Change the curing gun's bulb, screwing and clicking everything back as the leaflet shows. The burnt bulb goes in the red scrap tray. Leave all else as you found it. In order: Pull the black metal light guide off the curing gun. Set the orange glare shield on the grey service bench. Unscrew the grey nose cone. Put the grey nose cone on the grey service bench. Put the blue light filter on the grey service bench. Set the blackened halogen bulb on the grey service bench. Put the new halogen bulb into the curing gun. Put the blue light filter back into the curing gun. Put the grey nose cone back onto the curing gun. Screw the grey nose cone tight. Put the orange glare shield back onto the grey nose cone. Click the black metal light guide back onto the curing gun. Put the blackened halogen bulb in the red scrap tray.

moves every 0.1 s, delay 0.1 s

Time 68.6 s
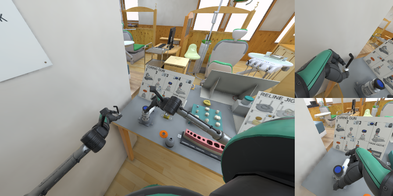C541 R503605358440576524538501593066t515492624i515603625m506543574r490540566l479539560e591589276 L457607339550557565579500439009t515470624i515435625m507455565r490458558l478459553e404592225 E480540

R497504502t500511500i500488500
R498504502t500509500i500490500
R498505501t500505500i500490500
R498505501t500504500i500495500
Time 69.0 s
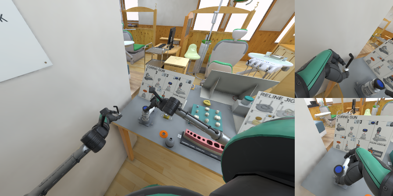C541 R502607359440576524538501593043t515508625i515588625m506543574r490540566l479539560e590590277 L457607339550557565579500439009t515470624i515435625m507455565r490458558l478459553e404592225 E480540

R498504501t500499500i501500500
R497504501t501505500i501496500m500500499r500500499l500500499
R496505501t500501500i500498500m500500501r500501500l500501500
R496507502i500497500m500501500l500501500
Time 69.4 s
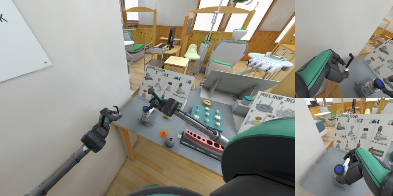C541 R501609359440576524538501593037t515511625i515583625m506543574r490540566l479539559e589591276 L457607339550557565579500439009t515470624i515435625m507455565r490458558l478459553e404592225 E480540

R496507502i500501500m500500501r500500501l500500501
R496506502i500501500
R496506501
R496506501
